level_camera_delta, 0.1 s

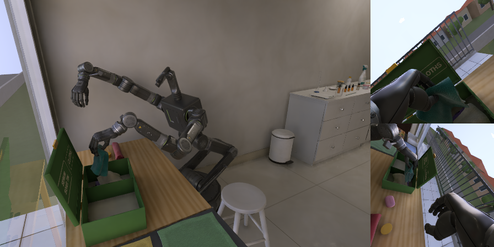R -605 345 1274, 0 100 0, -10 0 -100, 28, tips 15 26 124, 21 68 126, 4 68 125, -13 69 122, -28 71 109. L -428 496 950, -32 94 -12, 88 34 33, 4, tips 18 -38 124, 22 -58 126, 5 -56 125, -13 -50 122, -27 -53 109. Base. Camera 1419, -1 35 94, 100 1 0

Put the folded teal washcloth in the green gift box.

R500500500500500500501t500500500i500500500m500500500r500500500l500500500 L489517495500499499496t502471486i498519492m500508496r500500500l500500500 B500500500
